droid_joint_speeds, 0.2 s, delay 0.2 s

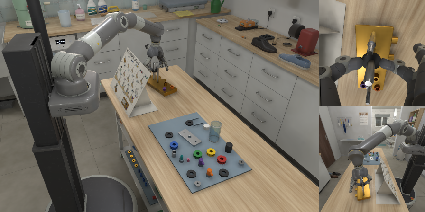R joints -57 72 -14 46 -5 79 -5, 509 582 112, -7 -1 -100, 89 46 -6, 32, tips 0 -29 158, 30 95 177, 0 26 160, -30 94 176. Torso joints 880. Base. Camera 268 -1061 936, 14 81 -57, 99 -17 0

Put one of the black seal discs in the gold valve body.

[0.01, 0.11, 0.02, -0.07, 0.02, -0.06, 0.03, 0.89, 0.000, 0.015, -0.009, 0.000, 0.000, 0.000, 0.000, -0.015, -0.011, 0.000, 0.000, 0.000, 0.000, 0.000, 0.000, 0.00]
